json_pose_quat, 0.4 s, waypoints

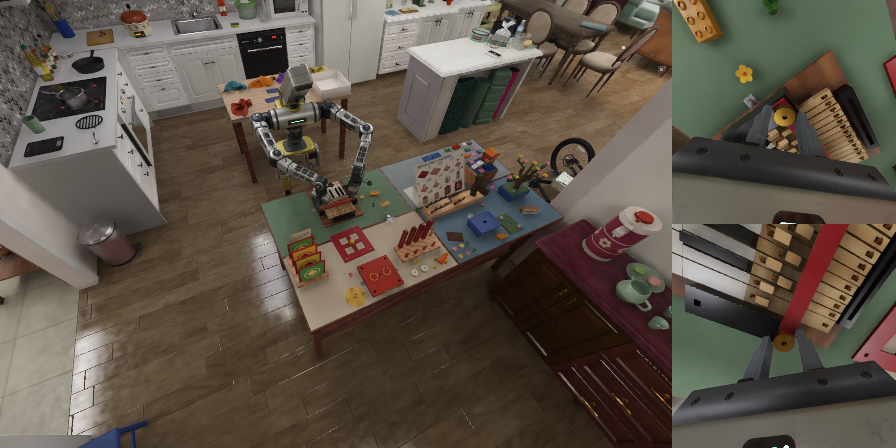R 547 2 83, 0 0 -100, 77 63 0, 34. L 531 228 85, 0 1 -100, 69 -72 -1, 34. Base. Camera 1614 -348 1407, -55 23 -80, 36 93 3
{"right": {"position": [0.547, 0.002, 0.083], "rotation": [0.001, 0.429, 0.903, 0.001], "gripper": 0.034}, "left": {"position": [0.531, 0.228, 0.085], "rotation": [0.004, -0.927, -0.375, 0.000], "gripper": 0.034}, "base": [0.000, 0.000, 0.000]}

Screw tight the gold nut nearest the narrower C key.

{"right": {"position": [0.548, 0.001, 0.083], "rotation": [0.001, -0.007, 1.000, 0.001]}, "left": {"rotation": [0.003, -0.671, -0.742, -0.003]}}
